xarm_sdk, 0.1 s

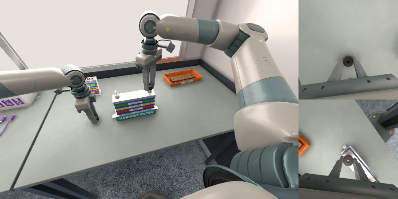R 546 -243 175, 0 0 -100, -51 86 0, 39. L 604 54 20, 0 0 -100, 98 -19 0, 38. Base. Head -26 43. Camera 130 -38 519, 65 -32 -69, -44 -90 0
right.set_servo_cartesian([546.0, -243.1, 174.7, -180.0, 0.1, -149.4])
right.set_gripper_position(259)
left.set_servo_cartesian([604.0, 54.4, 20.3, -179.9, -0.1, 78.8])
left.set_gripper_position(252)
base.move(0.0, 0.0, 0.0)
head.move(-26.2, 43.1)

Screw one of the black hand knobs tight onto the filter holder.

right.set_servo_cartesian([545.5, -243.1, 174.7, -180.0, 0.0, -184.3])
right.set_gripper_position(163)
left.set_servo_cartesian([603.8, 54.4, 58.1, -179.8, -0.1, 87.3])
left.set_gripper_position(191)
base.move(0.0, 0.1, 0.0)
